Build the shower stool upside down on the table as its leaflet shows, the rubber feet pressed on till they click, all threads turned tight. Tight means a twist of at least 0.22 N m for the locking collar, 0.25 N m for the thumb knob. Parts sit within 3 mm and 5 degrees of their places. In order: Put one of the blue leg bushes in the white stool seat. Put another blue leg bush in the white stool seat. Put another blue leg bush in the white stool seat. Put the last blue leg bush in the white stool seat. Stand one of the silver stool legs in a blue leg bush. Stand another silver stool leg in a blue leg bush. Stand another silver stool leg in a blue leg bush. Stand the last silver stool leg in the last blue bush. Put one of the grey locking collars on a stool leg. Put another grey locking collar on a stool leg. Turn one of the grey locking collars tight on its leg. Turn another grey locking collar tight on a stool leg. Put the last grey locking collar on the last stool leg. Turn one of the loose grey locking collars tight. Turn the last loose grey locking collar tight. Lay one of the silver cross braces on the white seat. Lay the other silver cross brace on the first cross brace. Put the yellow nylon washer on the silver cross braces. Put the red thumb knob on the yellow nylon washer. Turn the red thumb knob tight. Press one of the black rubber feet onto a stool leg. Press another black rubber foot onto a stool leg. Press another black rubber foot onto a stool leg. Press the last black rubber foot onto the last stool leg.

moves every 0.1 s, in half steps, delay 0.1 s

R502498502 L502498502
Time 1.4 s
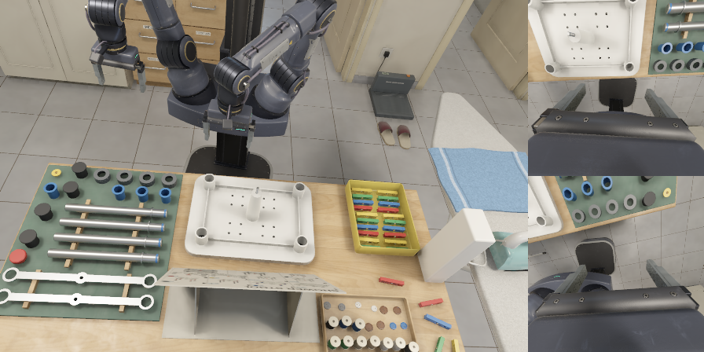C552 R421691467500600500401500512110e422624545 L500702433500600500401500512110e550626491

R500494502 L502494502
R500482502e500482500 L500482502e500482500
R502464502e500464500 L500464502e500464500
R502450502e500454500 L500450502e500454500
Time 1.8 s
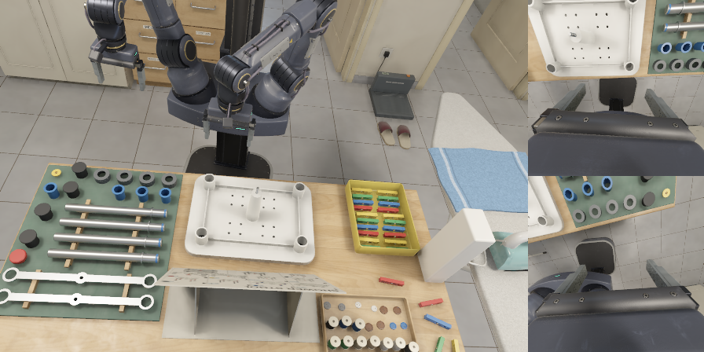C552 R421688466500600500401500512110e422623545 L500700433500600500401500512110e550625491

R500448504e500458500 L502448502e500456502
R500448502e500458500 L502448502e500456502
R502454502e500458500 L502454502e500458500
R502460502e500458498 L500460502e500458498
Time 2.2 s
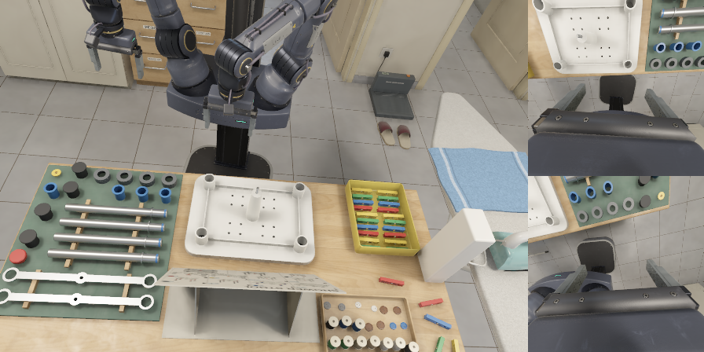C552 R421677467500600500401500512110e422614545 L500689433500600500401500512110e550615491

R502458502e500458498 L500458502e500458498
R500462502e500458498 L502462502e500458498
R500474502e498464498 L502474502e500464498
hold
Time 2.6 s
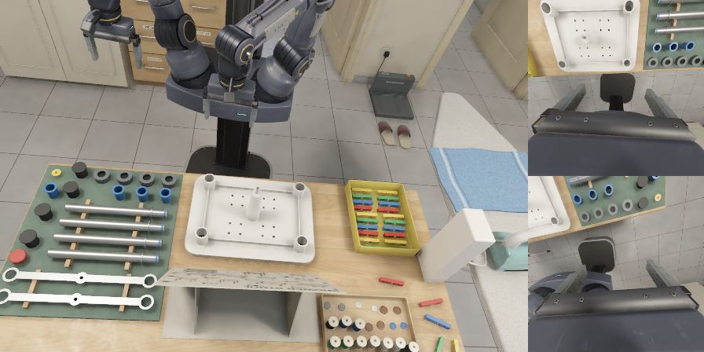C552 R420669467500600500401500512110e422605545 L500681433500600500401500512110e551606491

R502498502
hold
hold
hold
B503498502
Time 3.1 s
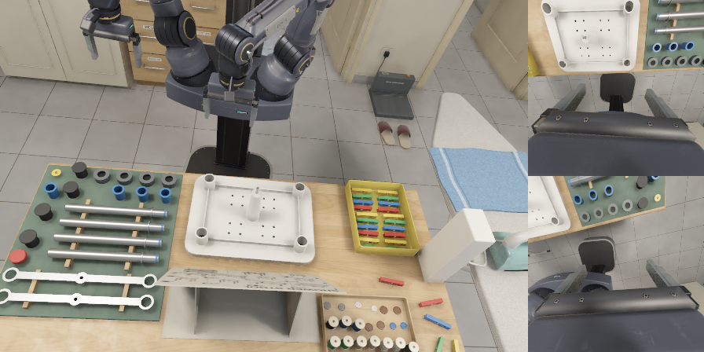C552 R421669466500600500401500512110e422602544 L500681433500600500401500512110e550604491

B513493509
B527485519
B539478528
B545475533
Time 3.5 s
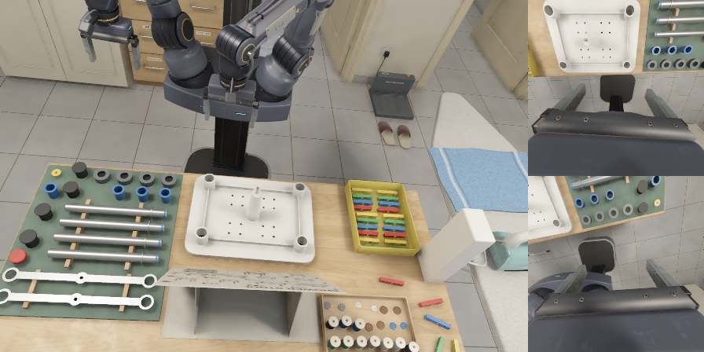C552 R420668461500600500400500509110e418602537 L500680429500600500400500509110e548604487

B545475533
B537479527
B526485519
B511494508
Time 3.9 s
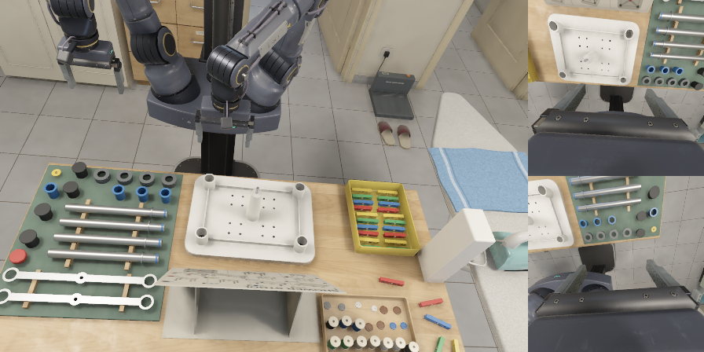C552 R415669435500600501400500500110e407602513 L498681411500600501400500500110e541604475

hold
hold
hold
hold
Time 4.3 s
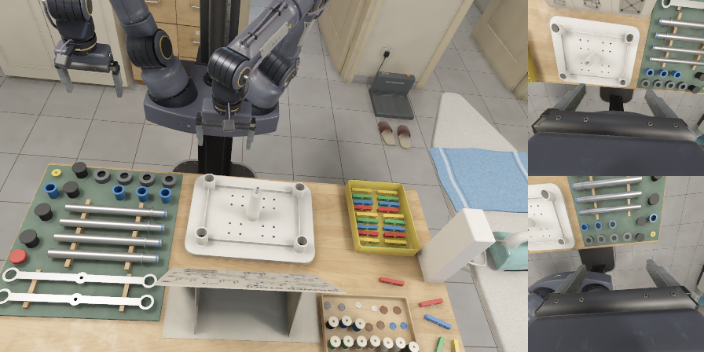C552 R416668433500600500400500499110e406602510 L499680410500600500400500499110e541604474

hold
hold
R500500504 L506498504
R490518498494506498500 L526498507500504502500
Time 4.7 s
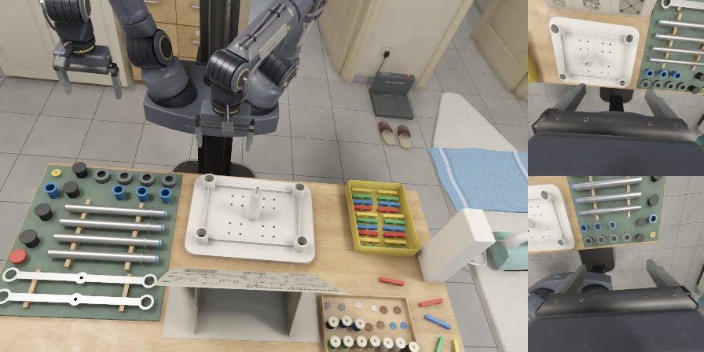C552 R415669432500600500400500499110e406602510 L498681409500600500400500499110e541604473

R478540491486512496460 L552496514502510504460
R464568489476516491460 L583492523502512506460
R454594489468516485460 L609488527502514510460
R450608489465510479500 L621488530504514510500
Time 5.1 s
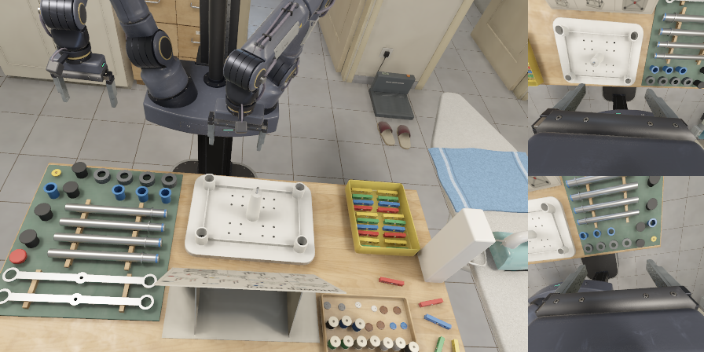C552 R410677430503600491400504506110e407602512 L508680411498600501400498504110e547603477

R450610486463506477500 L623490530504516510460
R445610480465506481460 L625490528502516506473
R441608478468510487472 L627488530498516504500
R433606472478516497500 L625488530496516500500
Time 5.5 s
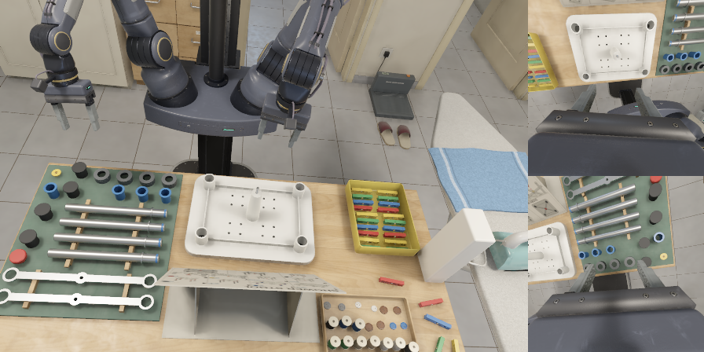C552 R400700427517593466403521509070e407602509 L534678417490599504402490515070e558603489

R425608468488526506500 L629490530494516496500
R423602466500534516500 L629490528494516492500
R421598468507542522500 L633490530494516492500
R431584470509544522500 L633490530496514492500
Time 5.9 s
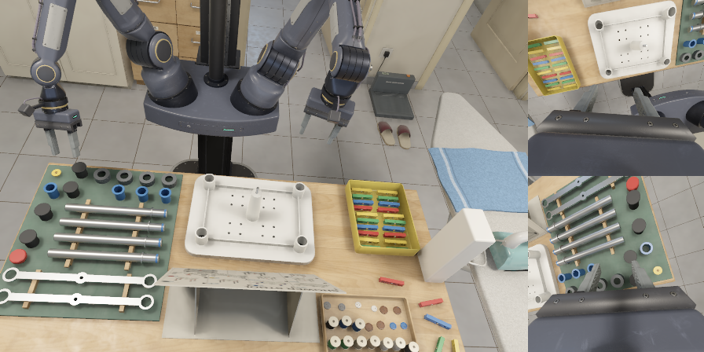C552 R385723421508590456405519523056e398607489 L561676422492600501404492527066e562603498

R441570474509540520500 L629492530496512492500
R451560479507534518500 L629492532498510492500
R462550485504528514500 L619492530500510494500
R476542491500520510500 L605492527502510494500
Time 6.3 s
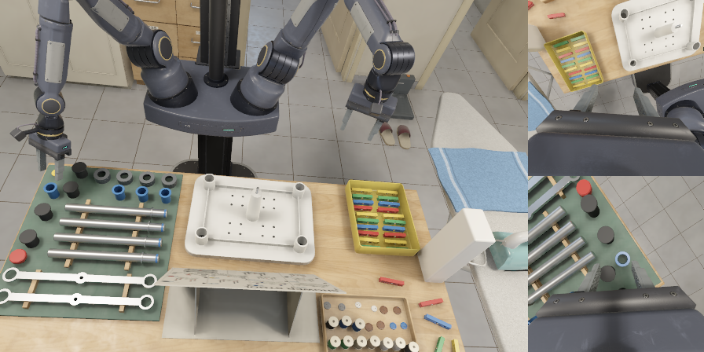C552 R372739415483592464413504550056e399615467 L588674427497600499407498536066e564603501

R488534496498512506500 L585492523502508496500
R496518500 L560494516500506496500
L542496511500506498500
R500500500 L522498507
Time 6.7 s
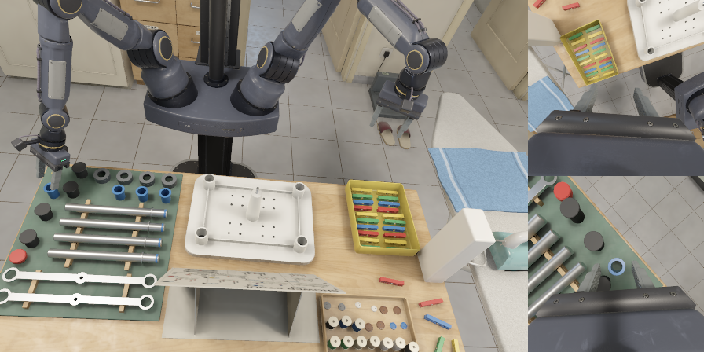C552 R368746414475591466419500559056e398620459 L607673431499600500409500541066e565604497

hold
R500500502
hold
hold
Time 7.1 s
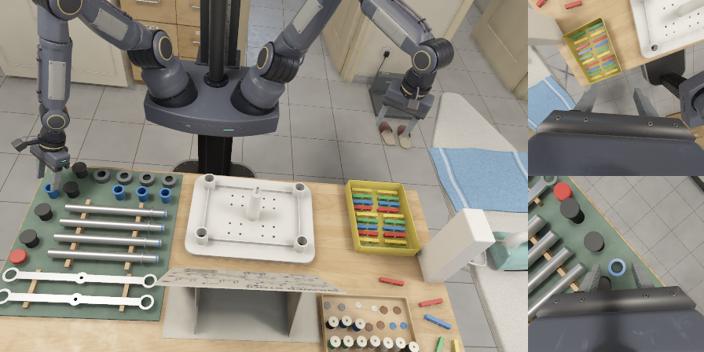C552 R368746414475591466419500558056e398620459 L610673432500600500410500543066e565604495

hold
R500498502 L500498504
hold
hold
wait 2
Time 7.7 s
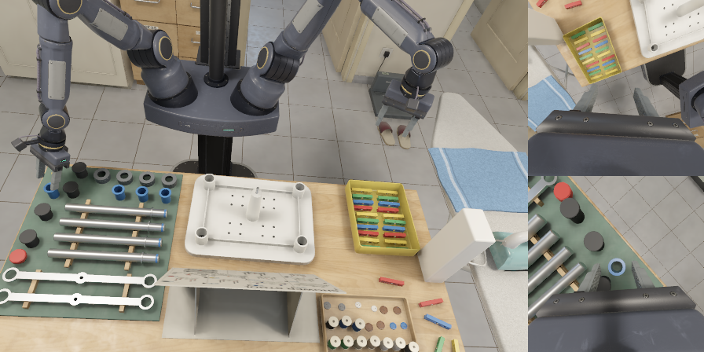C552 R368746414476591466419500558056e398620459 L610673432500600500410500543066e565604496

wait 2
R500516504
R498532504
R498538502498502500500 L498498502
R498530500
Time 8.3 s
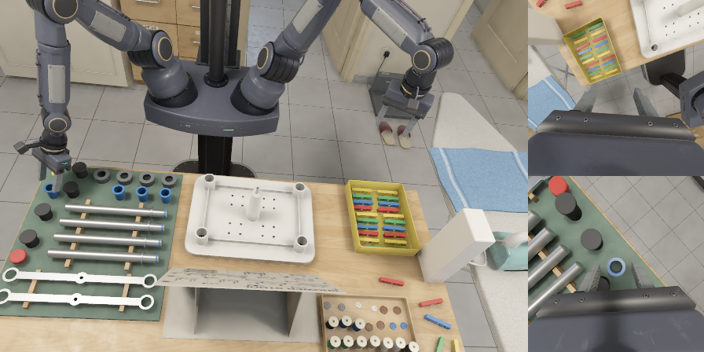C552 R368750414475591466419500558056e395622458 L610673432500600500410500543066e565604495

R500516502
hold
hold
R500498502500500500465
hold
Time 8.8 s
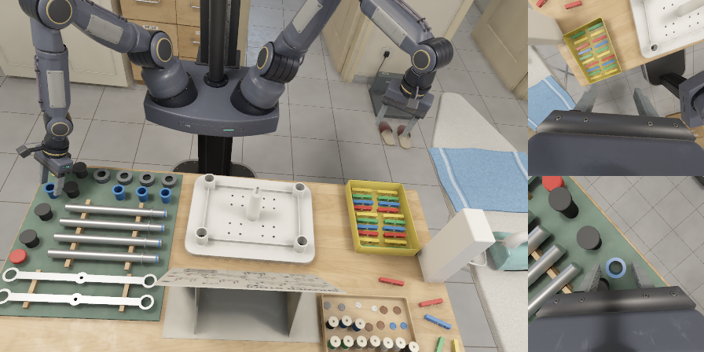C552 R368753414475590465419500559056e392626457 L610672432500600500410500543066e565604496

hold
hold
hold
hold
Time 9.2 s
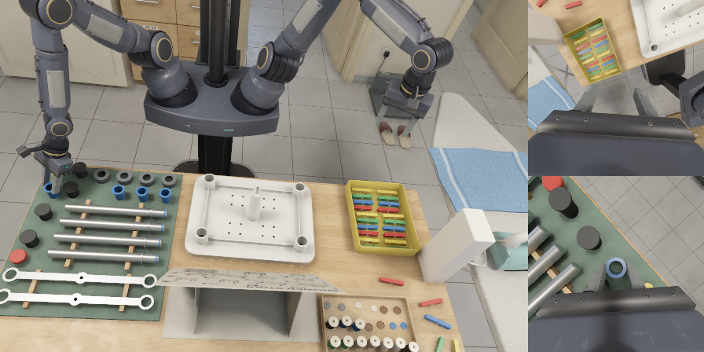C552 R368753414475591466419500559037e392626457 L610672432500600500410500543066e565604496

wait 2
R500472502
R506444498500496500500
R534424487498482498500
R569422476496468492500
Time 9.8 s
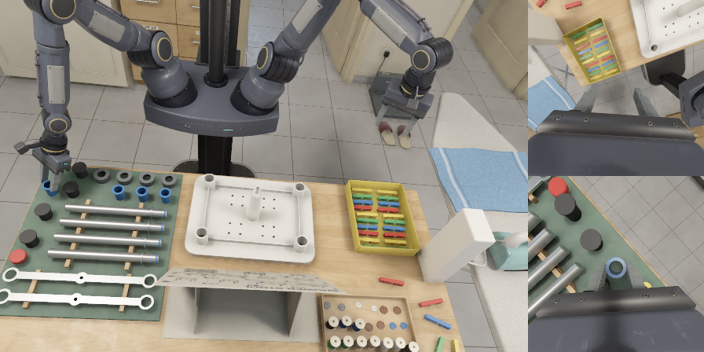C552 R369748414476590465419500558037e395622459 L610672432500600500410500543066e565604496

R601438469494458488500
R623462464493452482500
R637476462491450478500
R637482468493450478500
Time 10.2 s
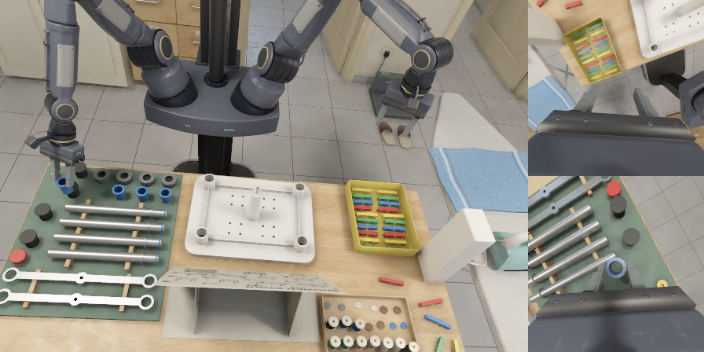C552 R388736407494590457406509533037e400613468 L610673432500600500410500543066e565604496

R639484474497452478500
R641486476503452478500
R641490478507456480500e517514461
R639492482508460484500e536512449
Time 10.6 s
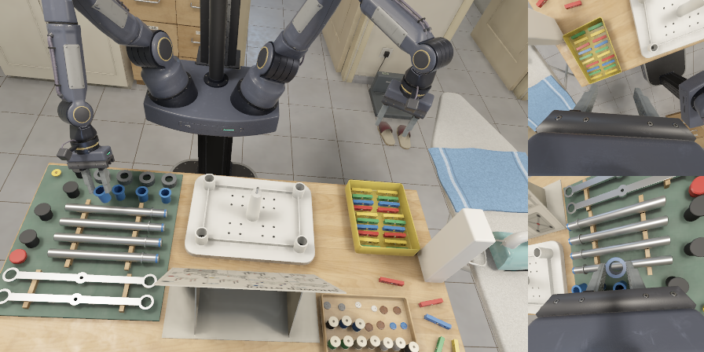C552 R417732400523588458403525498037e396616468 L610672432500600500410500543066e565604496

R641494484510464490500
R634494488512468494500
R632496488514472500500
R628496490512476504500
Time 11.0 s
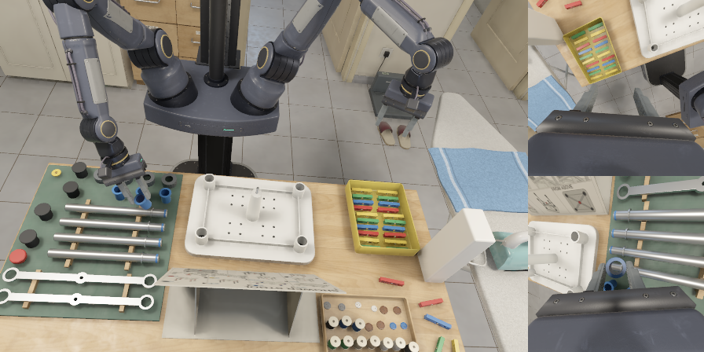C552 R447731396540588474409533475037e407618457 L610672432500600500410500543066e565604496

R632498490510480510500
R628500488508484512500
R630500488506488514500
R626500488502490516500
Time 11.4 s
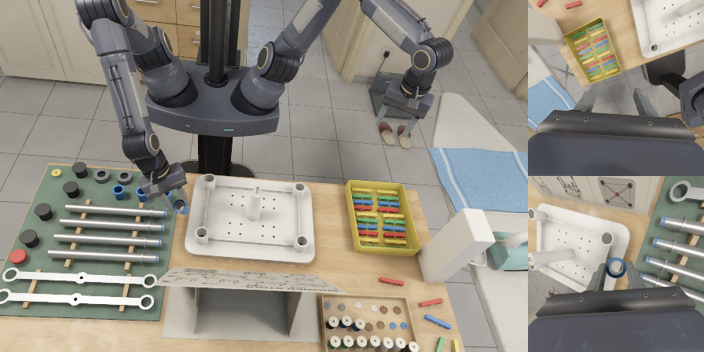C552 R474731393537592488412531464037e429619448 L610673432500600500410500543066e565604496

R628498488498492516500
R624498488494494516500
R630498488490496514500
R630500486488496514500
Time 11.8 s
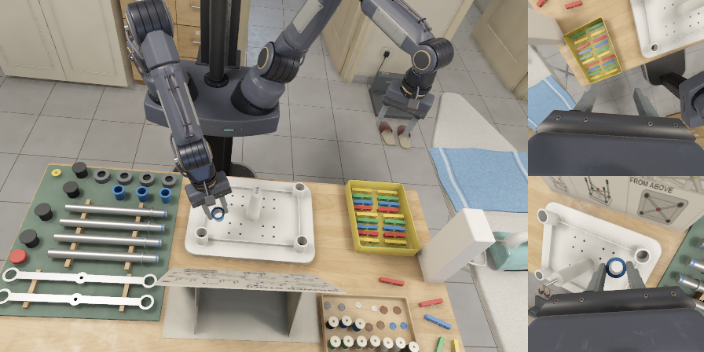C552 R501731389526596490411520459037e454624446 L610673432500600500410500543066e565604496

R626500486486496510500
R626498486486496508500
R630498486486496506500
R626498486486494506500
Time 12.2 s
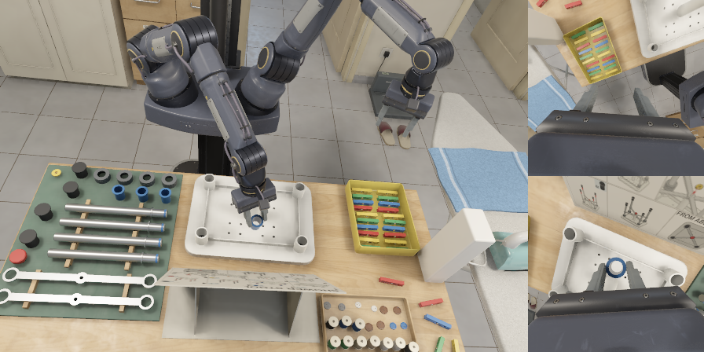C552 R529731385518597482411508455037e478634450 L610673432500600500410500543066e565604496

R616500489486492504500
R600500489488490502500
R580504490492488500500
R560510494496488500500
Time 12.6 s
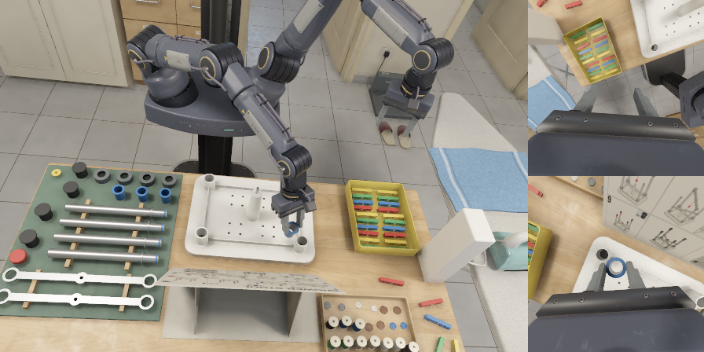C552 R554732382515595474414500450037e493652452 L610673432500600500410500543066e565604496

R532520497498490498500
R510526500500494498500
R500516502
R498504502
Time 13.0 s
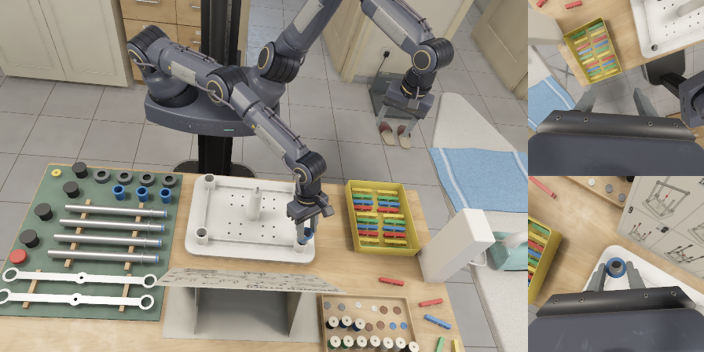C552 R562736381517595474417500444037e496665450 L610673432500600500410500543066e565604496

hold
hold
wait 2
R496496504
R494496504
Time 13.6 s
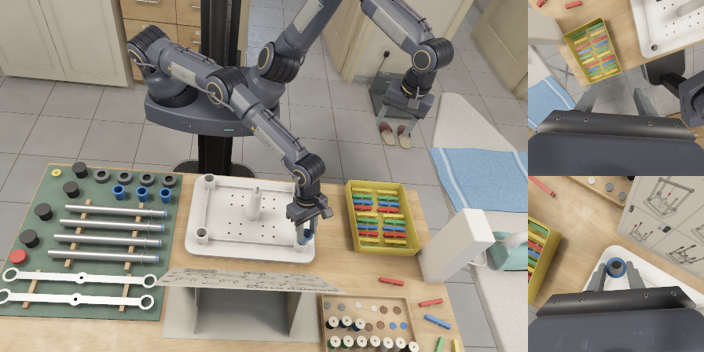C552 R562737381518595474417500444037e496666450 L610673432500600500410500543066e565604496

hold
hold
hold
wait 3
R500504504
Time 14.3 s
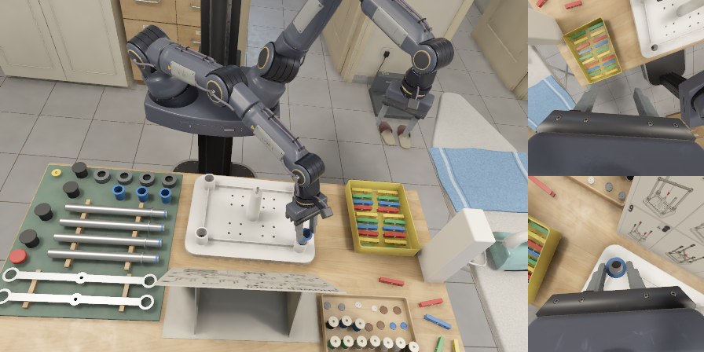C552 R562737381518595474417500444037e496665450 L610673432500600500410500543066e565604496

R500508506500500498500
R500510504
R498508502500500498500
R498506502
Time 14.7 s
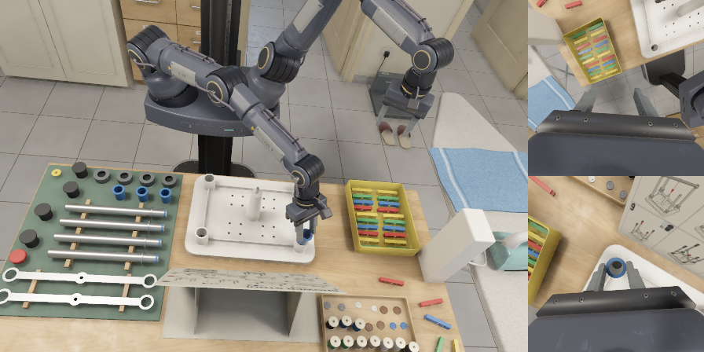C552 R563738381518595474417501444037e496665450 L610673432500600500410500543066e565604496

R498504502
R498502502498500498500
R498504502496500496500
R498502504490500494500
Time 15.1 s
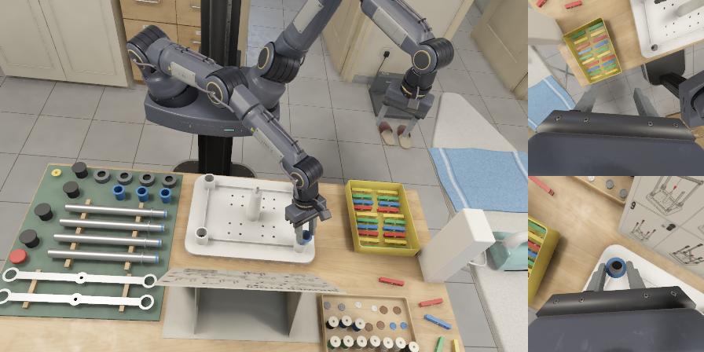C552 R563740381519595474417501444037e496666450 L610673432500600500410500543066e565604496

R496502506488500492500
R494502506488500492500
R494504506490500494500
hold
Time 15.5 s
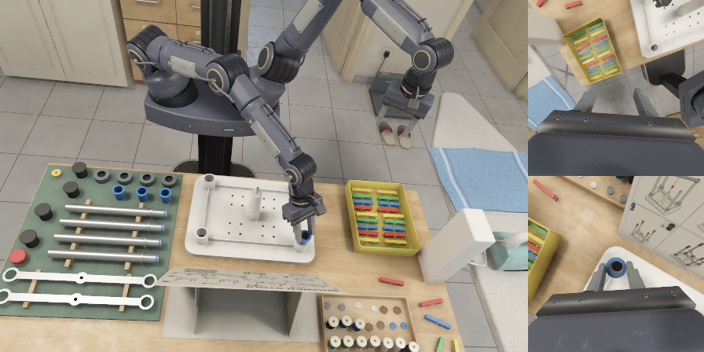C552 R562741382524591466417501444037e496658452 L610673432500600500410500543066e565604496

hold
hold
R496514502
R496528502
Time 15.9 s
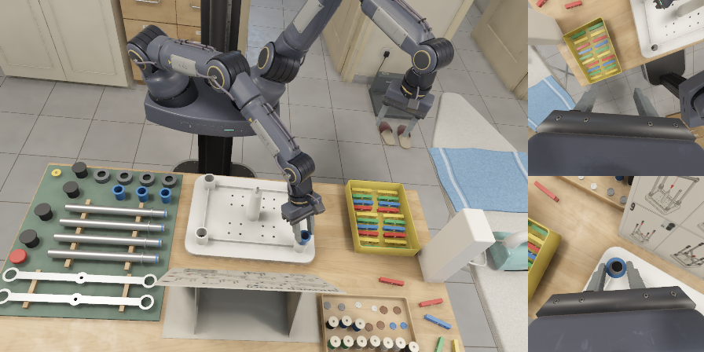C552 R562741382525590465417501444037e496656453 L610673432500600500410500543066e565604496

R498532502
R498524502
R498512502
hold
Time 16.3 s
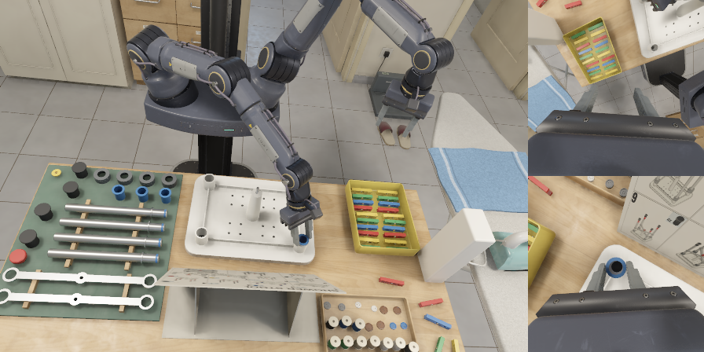C552 R562747382525590465417501444037e497660453 L610673432500600500410500543066e565604496

hold
R498502504500500500519
hold
hold
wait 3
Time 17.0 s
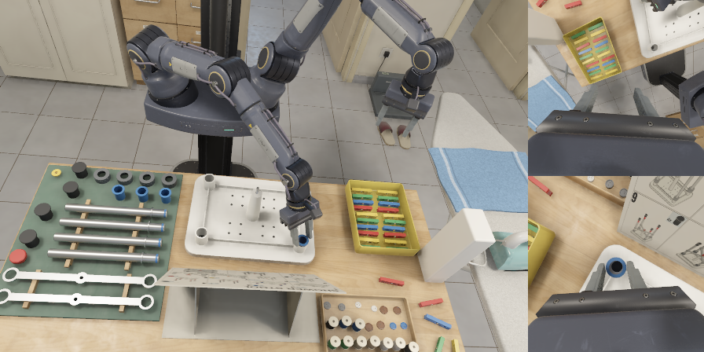C552 R562748382525590465417501444047e497660453 L610673432500600500410500543066e565604496

hold
hold
R498472502
R492446502500498500500e494466508
R458432503500494500500e474428507
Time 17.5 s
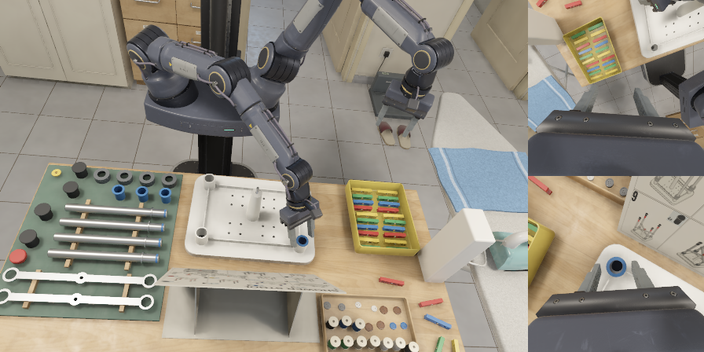C552 R562746382525590465417501444056e497659453 L610673432500600500410500543066e565604496

R416436503500490500500
R386454505500490500500
R376474508500490500500
R372492514500490500500
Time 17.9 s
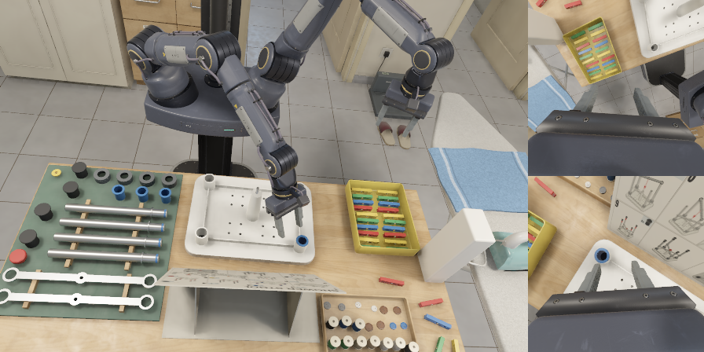C552 R547734383527590466421501439056e487640453 L610673432500600500410500543066e565604496

R371500520500490502500
R369508526502488502500
R371514530502488502500
R369520534500488500500
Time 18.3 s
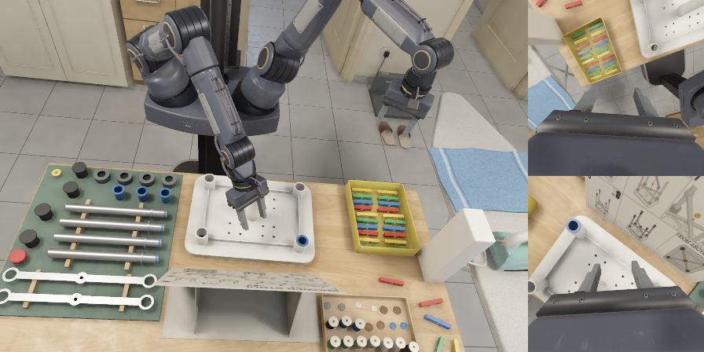C552 R521734387529590468426500433056e468627450 L610673432500600500410500543066e565604496

R377522538500488500500
R377524544500488500500
R378522548500488502500
R382520554500488502500
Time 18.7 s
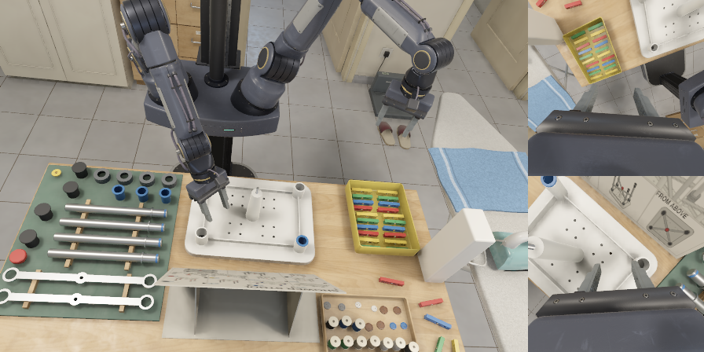C552 R495738395532590471432500427056e446621447 L610673432500600500410500543066e565604496

R384518557502488500500
R386514561502486500500
R394510559500486500500
R410508555500488500500
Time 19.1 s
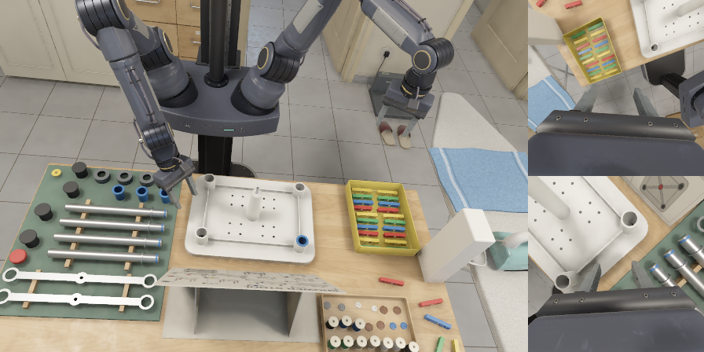C552 R471742407534591474439500421056e423620448 L610673432500600500410500543066e565604496

R429508548500490500500
R453512533500492502500
R473518519500494502500
R490512508500496500500
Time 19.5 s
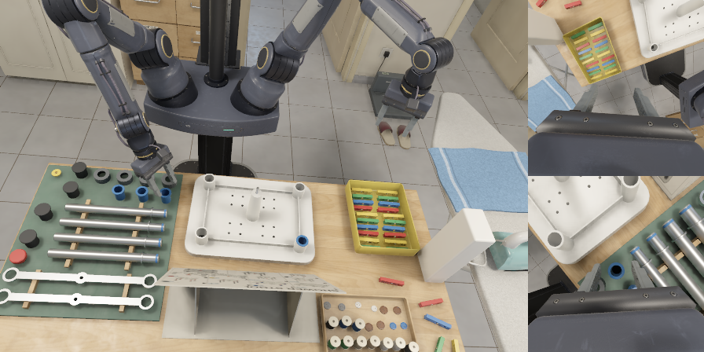C552 R456744417535590476445499416056e407621452 L610672432500600500410500543066e565604496

hold
hold
hold
hold
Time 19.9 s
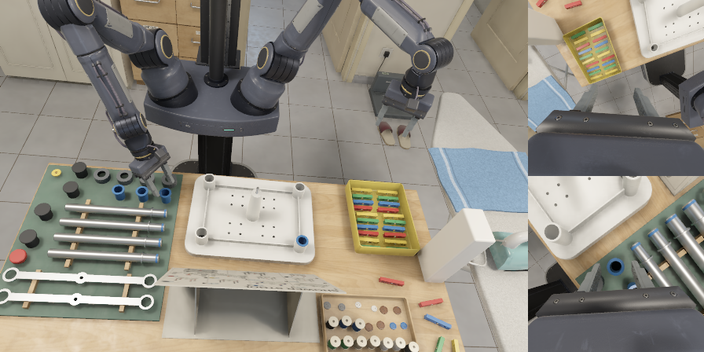C552 R454746418536590477447499415056e405623451 L610673432500600500410500543066e565604496

hold
R500500500
R500502500
hold
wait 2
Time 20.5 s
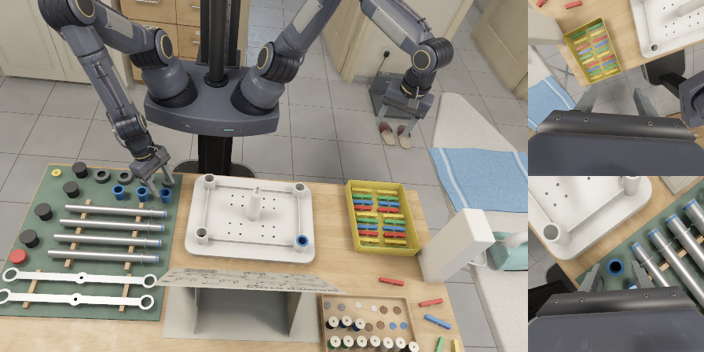C552 R454746418536591477447499415056e405623451 L610673432500600500410500543066e565604496

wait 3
R502514504
R502530504
R502534504
R500528502
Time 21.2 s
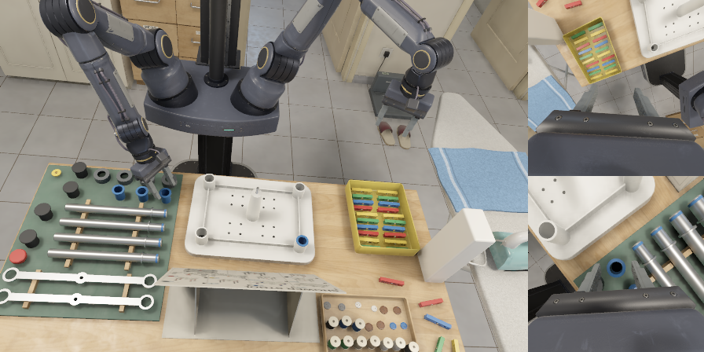C552 R455750418536591477447500415056e406625448 L610673432500600500410500543066e565604496

R500516502
R498506502
hold
R498498502502500500466
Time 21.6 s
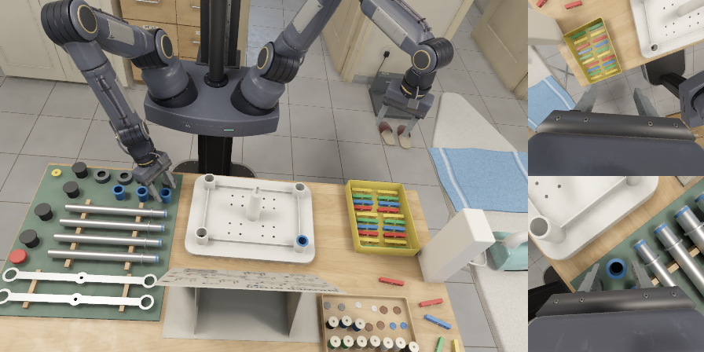C552 R455754418536590477447499415056e407628445 L610673432500600500410500543066e565604496

hold
R500498502500500500500
hold
hold
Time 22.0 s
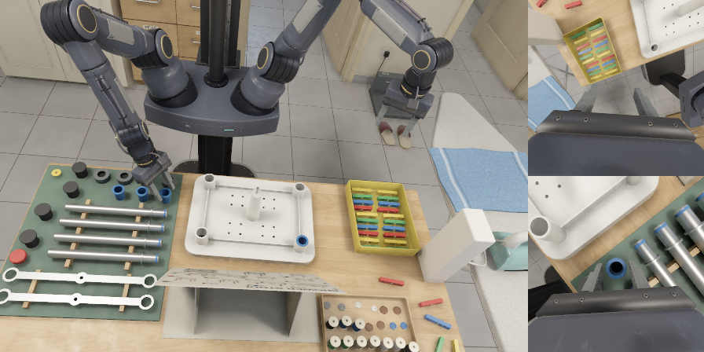C552 R455753418536591478447500415040e407628445 L610673432500600500410500543066e565604496

R498500502
hold
hold
R498472500
R506448500502498500500
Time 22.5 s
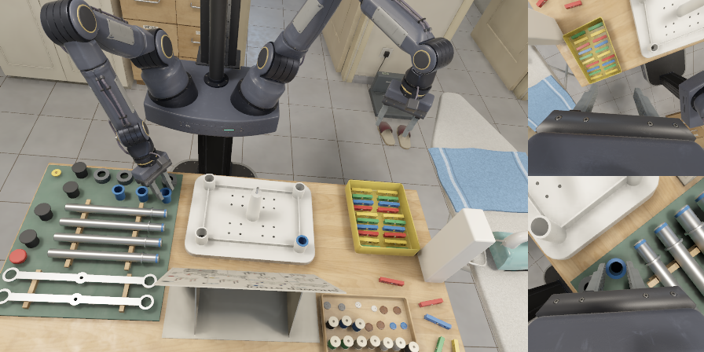C552 R455753418536591478447500415037e407628445 L610673432500600500410500543066e565604496

R542440499508494498500
R580450500516486496500
R610460501526474497500
R620470508534466499500
